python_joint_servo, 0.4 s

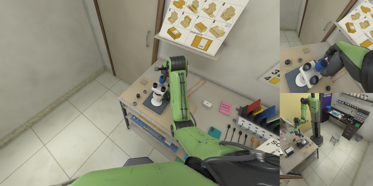R joints 27 7 105 -93 9, 593 -208 310, 4 -1 -100, 98 -17 4, 48, tips 15 15 124, 24 78 125, 6 78 125, -10 40 66. Torso joints 917. Base. Camera 122 -7 822, 57 -6 -82, -11 -99 0
arm.servo_j([0.473, 0.114, 1.831, -1.629, 0.155])
arm.gripper.move(0.048)
arm.move_thumb(0.015, 0.015, 0.124)
arm.move_index(0.024, 0.078, 0.125)
arm.move_middle(0.006, 0.078, 0.125)
arm.move_ring(-0.010, 0.040, 0.066)
torso.move(0.917)
base.move(0.000, 0.000, 0.000)

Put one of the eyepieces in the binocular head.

arm.servo_j([0.488, 0.129, 1.843, -1.657, 0.157])
arm.gripper.move(0.049)
arm.move_ring(-0.010, 0.041, 0.065)
